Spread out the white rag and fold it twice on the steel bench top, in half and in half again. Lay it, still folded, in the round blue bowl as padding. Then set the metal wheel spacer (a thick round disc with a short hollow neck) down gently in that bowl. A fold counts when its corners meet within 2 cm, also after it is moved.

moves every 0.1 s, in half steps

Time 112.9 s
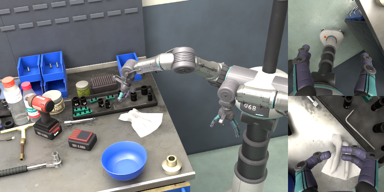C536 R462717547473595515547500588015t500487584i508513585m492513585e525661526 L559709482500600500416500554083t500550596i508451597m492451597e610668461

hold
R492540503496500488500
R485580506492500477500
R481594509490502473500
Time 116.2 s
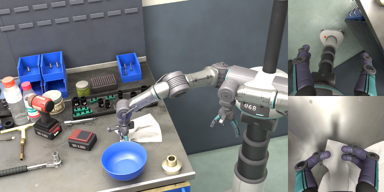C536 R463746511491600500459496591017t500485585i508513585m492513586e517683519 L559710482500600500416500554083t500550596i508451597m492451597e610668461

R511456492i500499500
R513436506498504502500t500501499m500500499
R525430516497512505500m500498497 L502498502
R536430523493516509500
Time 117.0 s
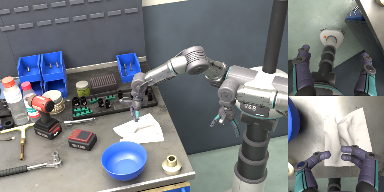C536 R476720518480598496479500598015t500486584i508513585m492513585e535658519 L559709482500600500416500554083t500550596i508451597m492451597e610668461

R509486507
hold
hold
R530528495503502491500
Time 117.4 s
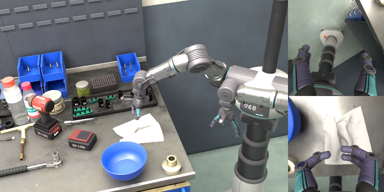C536 R477720518480598496479500598015t500486584i508513585m492513585e537656519 L559709482500600500416500554083t500550596i508451597m492451597e610668461

R557556491503504483500
R569564489505506481500
R569564491505506481500
R562564492503504483500
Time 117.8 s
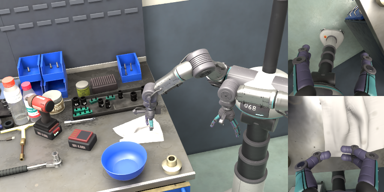C536 R491734516494600499483500599015t500486584i508513585m492513585e539659514 L559709482500600500416500554083t500550596i508451597m492451597e610668461

R551560492504502485500
R534550495503502491500
R516540498
R504536501500500498500
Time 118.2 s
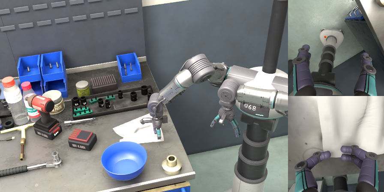C536 R498744515499600501485499599015t500486584i508513585m492513585e538662512 L559709482500600500416500554083t500550596i508451597m492451597e610668461

R502532500
R520520497500496500500
R538506496500492500500
R548504495500490500500i500501501
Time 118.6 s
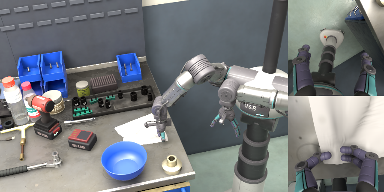C536 R503747514500600501481499598013t500487583i508511584m492512584e539663511 L559709482500600500416500554083t500550596i508451597m492451597e610668461

R547504493500490500500t500499502i500502501
R549504492500492500500m500501502
R546498495500492500500i500502502m500502502
R528470496500494500500t500498503i500502502
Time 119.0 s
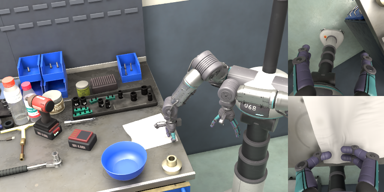C536 R511747513499600501475499597014t500487583i508513584m492512584e545659511 L559710482500600500416500554083t500550596i508451597m492451597e610668461

R502438500500496500500t500496502i500503501m500504501
R469430507499492504500t500494500i500505500m500505500
R437440512495488507500t500493500i500506499m500506499
R413456516494484511500
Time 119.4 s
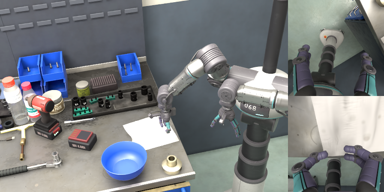C536 R503733514496600498468500595026t500481585i508518585m492518585e549654514 L559709482500600500416500554083t500550596i508451597m492451597e610668461

R400468518494480513500t500497500
R396472518494478513500t500499499
R396472520494478513500i500501500
R398472520494480513500
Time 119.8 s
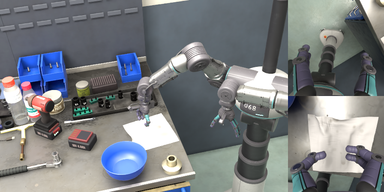C536 R480727519487599492453501588030t500479584i508520585m492520584e536655521 L559709482500600500416500554083t500550596i508451597m492451597e610668461

R404474519494482513500
R441484511495488509500
R480494503
hold
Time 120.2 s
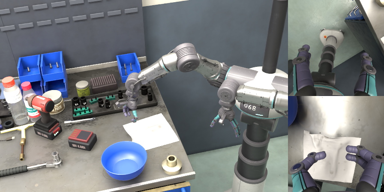C536 R470724521483598489447500585030t500479584i508520585m492520584e528658526 L559709482500600500416500554083t500550596i508451597m492451597e610668461

hold
R500500500
hold
R506514485502506498500t500499500i500501500m500501500
R515538455505518493500
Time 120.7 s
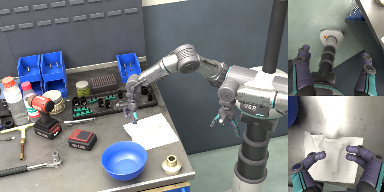C536 R471726518484598490450500587031t500479584i508521585m492520584e528659525 L559709482500600500416500554083t500550596i508451597m492451597e610668461

R520556436509524491500m500501500
R522564432509524491500
R520558446507520493500
R513542468503512495500
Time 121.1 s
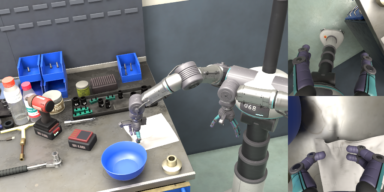C536 R475739506489599499465497594032t500478584i508521585m492521584e529670513 L559710482500600500416500554083t500550596i508451597m492451597e610668461

R507532483
R502528489500502500500
R503528493
R503530493
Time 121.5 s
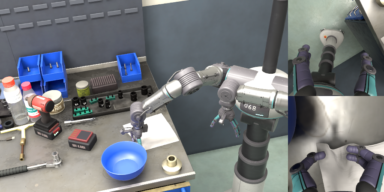C536 R476745503489599499466497594032t500478584i508521585m492521584e528675511 L559709482500600500416500554083t500550596i508451597m492451597e610668461

R503524493t500498500i500502500m500502500
R501510496
R502506498t500496501i500503500m500504501
R502506498t500495502i500503501m500505502
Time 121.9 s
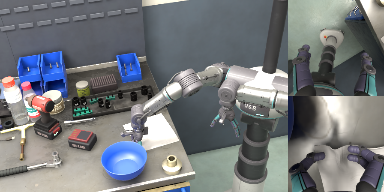C536 R476747502489599499466498594034t500477582i508523584m492523583e528676510 L559709482500600500416500554083t500550596i508451597m492451597e610668461

R502504498500500498500t500494502i500503500
R502504498t500492502i500505500m500506502
R502506498t500494502i500503500m500505502
R502506498t500492502i500504501m500507503
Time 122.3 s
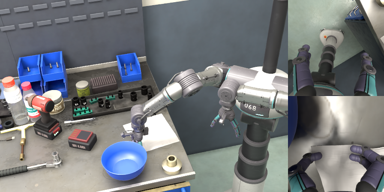C536 R476747502490599498466498594042t500473583i508527585m492526584e528676510 L559709482500600500416500554083t500550596i508451597m492451597e610668461

R502506498500500500500i500502501m500507503
Rm500507503
Rm500508503
Rt500495501
R499494506t500496501i500502501m500508504
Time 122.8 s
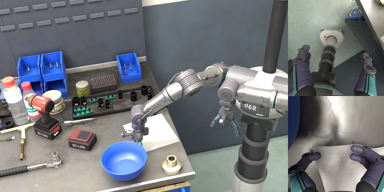C536 R476747501489599498466498594045t500471583i508528585m492527584e528676510 L559709482500600500416500554083t500550596i508451597m492451597e610668461

R496472513m500509504
R492454524t500506501i500497500m500497500
R489444534498500502500t500511500i500496499m500491497
R481444549497500507500i500496499m500489497
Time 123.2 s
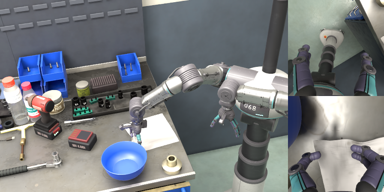C536 R475740505489599498466498594047t500471585i508527586m492530587e529671513 L559709482500600500416500554083t500550596i508451597m492451597e610668461

R474448567495500509500t500504499i500497499m500497498
R470450578493500509500t500502500i500495500m500497500
R468450582493500509500m500497500
R478462564495500509500t500501500
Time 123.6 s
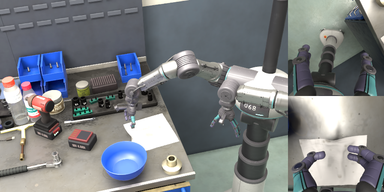C536 R468727522482598494466500594033t500478584i508522585m492522585e527662523 L559709482500600500416500554083t500550596i508451597m492451597e610668461

R491482530t500499499i500499499
R497496507t500502499i500496499m500496499
Rt500501500i500499500m500499500
Rt500501500i500498500m500498500
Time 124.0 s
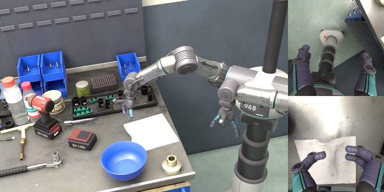C536 R467725526480598493466500594029t500479584i508519584m492519585e526661525 L559710482500600500416500554083t500550596i508451597m492451597e610668461

R500502502500500498500i500501500m500501500 L493504505497506505500t500496500i500504500m500504500
R499506506501500496500i500501500 L482510515494518513500t500493500i500507500m500507500
R498510511 L473514520493526519500t500490500i500509500m500509500
R496512511501500496500m500501500 L471514521491528522500t500490500i500510500m500510500
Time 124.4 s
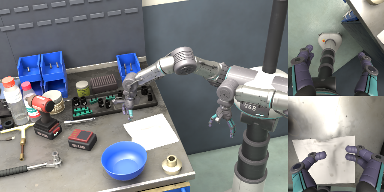C536 R467727527482598493466500594029t500479584i508520584m492520585e525662526 L555711485492600497423495564074t500543596i508458597m492458597e609668462

R496512511501500496500 L471516523489530522500t500491500i500511500m500511500
R498510511501500496500 L469516523489530520500t500493500i500511500m500511500
R498510511501500496500 L471516521491528520500t500494500i500504500m500504500
R496510511501500496500 L471516521491528522500t500495500i500504500m500504500
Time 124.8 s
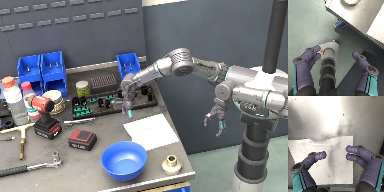C536 R466729529485599494466501594029t500479584i508520584m492520585e523664527 L549714489477597493438491578054t500534596i508469597m492469597e606670463

R496510511499500496500 L471516521489530522500t500499500i500501500m500501500
R498512512499500496500 L471516523489530522500i500506499m500506499
R498512512501500496500 L469516523491528522500t500502500i500501500m500501500
R498510511501500496500 L467518521491528520500t500498500i500501500m500501500
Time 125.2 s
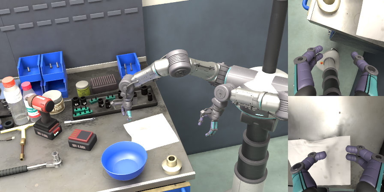C536 R465731531488599494466501594029t500479584i508520584m492520585e520666528 L542718494460591493458488590049t500532596i508472597m492472597e604672464

R498510511501500494500 L467520521489528520500t500498500i500501500m500501500
R496512511 L465520524489528522500t500494500i500505500m500505500
R496512511501500496500 L466520526491528522500t500498500i500501500m500501500
R498510511501500496500 L463520524491528522500t500497500i500501500m500501500
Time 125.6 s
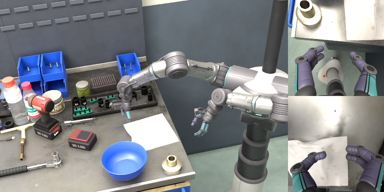C536 R464734534492600495466502594029t500479584i508520584m492520585e518668529 L534723500444583498483491598043t500529597i508475597m492475597e600675466

R498510511501500496500 L462524526491530522500t500500499i500498500m500498500
R498512511501500496500 L462524528489530520500
R498512511501500496500 L458526529489528520500
R496510511499500496500 L456528529491528522500
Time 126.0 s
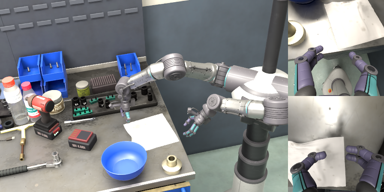C536 R464737536496600496466502594029t500479584i508520584m492520585e516671531 L525728506432573506505497600044t500528596i508473597m492473597e595681469

R496510511499500494500 L456528529491530522500
R498510511501500496500 L454528530491528522500
R498510511501500496500 L454528530491528520500e475550524
R498510511501500496500 L456526531491528520500e484582513
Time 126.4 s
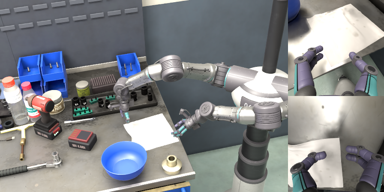C536 R463739539499600497466503594029t500479584i508520584m492520585e514673532 L515734512424562517527506596045t500529596i508473597m492473597e590690474

R497514509501500496500 L465526524493522517500e495608507
R499524504 L483530511495510509500e503588506
R500530500 L496534501e507554505
R500532500 L500534500e507536505
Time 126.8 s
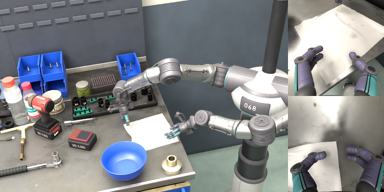C536 R463744540501600497466503594029t500479584i508520584m492520585e512677533 L510741516421557523535512593045t500529596i508473597m492473597e590707476

R500530500 L500528500e505528505
L500516500
R502506500
Rt500499501 Lt500501501
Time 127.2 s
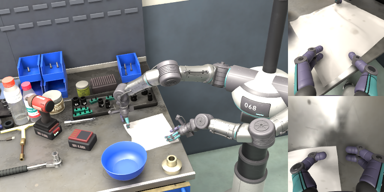C536 R463747540501600497466503594029t500480583i508520583m492520583e511679533 L510744516421557523535511593044t500528595i508473597m492473597e590711476

Ri500501502m500501502
Rt500502501i500498502m500498502
R501506496t500502500i500499501m500499501 Lt500502501
R501506494t500504499i500497500m500497500 Lm500499500
R503506493t500506498i500496499m500496499
R503504493t500503499i500497500m500497500 Lt500503501
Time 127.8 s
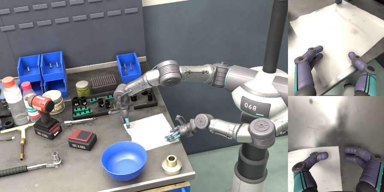C536 R463747539501600497466503594022t500484582i508517583m492517583e512679533 L510744516421556524536511593044t500527596i508473597m492472597e590711476

R501504494t500503499i500497500m500497500
R501502494t500501501i500498501m500498501
R501502494t500503501i500497501m500497501 Lt500503501
R501502494t500502501i500498501m500498501
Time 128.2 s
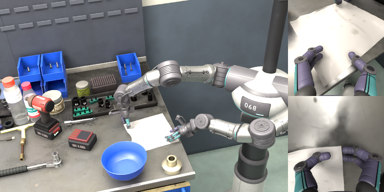C536 R464747538501600497466503594016t500487582i508514583m492514583e512679532 L510743516421557524536511593044t500528596i508473597m492472597e590711476

R501502494t500503499i500497500m500497500
R501502494t500503499i500497500m500497500 Lt500504501
R501502494i500497500m500497500
R501502494t500502500i500497500m500497500 Lt500504500
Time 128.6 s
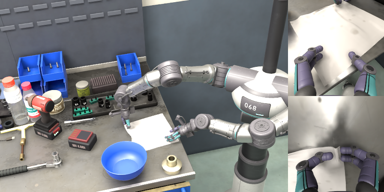C536 R464747537501600497466503594009t500490581i508511582m492511582e512679531 L510743516421557524536511593044t500528597i508473597m492472597e590711476

Rt500502500i500497500m500497500
Rt500502500
Rt500502500i500498501m500498501 Lt500504500
Rt500502500i500498501m500498501
Rt500502500i500498501m500498501
Rt500502500i500498500m500498500
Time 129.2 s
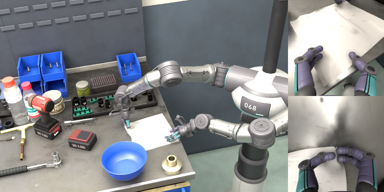C536 R464748537501600497466503594003t500494581i508507582m492507582e512679531 L510743516421557524535511593045t500528596i508473597m492472597e590711476

Rt500503500i500498500m500498500
Ri500498500m500498500
Ri500498500m500497500
Ri500497500
Rt500502499
Lt500505501
R501494494498498502500t500503499i500497500m500497500
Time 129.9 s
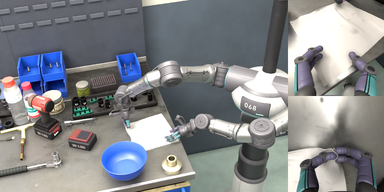C536 R464747536501600497466503594000t500496581i508505583m492505583e512679531 L510743516421557523535511593045t500528596i508473597m492472597e590711476

R505472479497488509500
R509450464499480516500
R514440457499476518500t500504498i500497499m500497499 L500508500
R515440455499476518500
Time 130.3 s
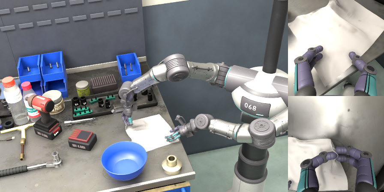C536 R466737529490599495453500588000t500496582i508505584m492504584e518670527 L510743516421557524535511593045t500528596i508473597m492472597e590711476

R515444455499476518500
R515448453499476518500i500496498m500496498 Lt500505500
R517454451499476518500
R519470451499476518500
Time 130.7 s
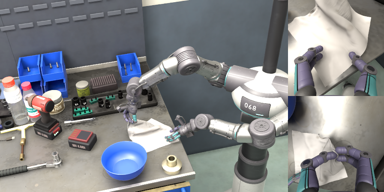C536 R469726518477597492438492578000t500496582i508505584m492504584e528660523 L510743516421557523535511593045t500528596i508473597m492472597e590711476

R519506451501476518500
R519536451501476518500
R517546453501480518500
R514544457501486516500
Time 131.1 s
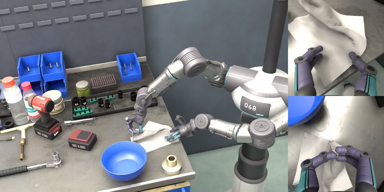C536 R473733507466593488428482567000t500496582i508505584m492504584e532660520 L510743516421557523535511593045t500528596i508473597m492472597e590711476

R512540464502490512500
R513538468502494510500
R513536468502496510500
R510532472502496510500
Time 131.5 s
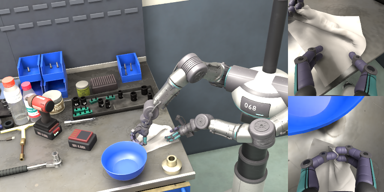C536 R475740501460591487427476564000t500496582i508505584m492504584e532663515 L510743516421557523535511593045t500528596i508473597m492472597e590711476

R504518485
R501504496 Lt500505500
R500500500
hold
Rm500497499
Rt500499500i500501500m500502500
Rt500491501i500508501m500508501
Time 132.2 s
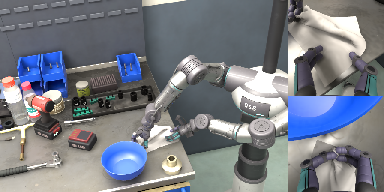C536 R476743499458590487427474563000t500495583i508505584m492505584e532665514 L510743516421557523535511593045t500528596i508473597m492472597e590711476

Rt500487502i500511501m500512501
Rt500489502i500510501
hold
Rt500498500
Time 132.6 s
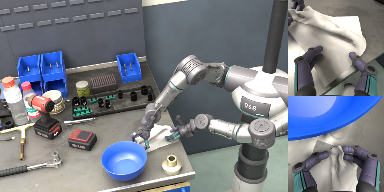C536 R476743499458590487427474563022t500483584i508516585m492516585e532665514 L510743516421557523535511593045t500528596i508473597m492472597e590711476

hold
hold
Lt500505501
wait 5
Lt500505500
R502492500
R509472503
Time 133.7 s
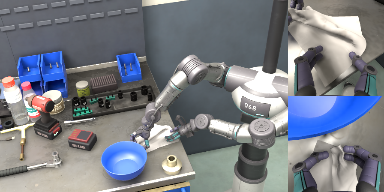C536 R476741499458590487427474563022t500483584i508516585m492516585e533664514 L510743516421557524535511593045t500528596i508473597m492472597e590711476

R513454508t500498500i500502500m500501500
R515446518499502496500t500496500i500504500m500504500
R515450534500504490500
R512464561503508479500
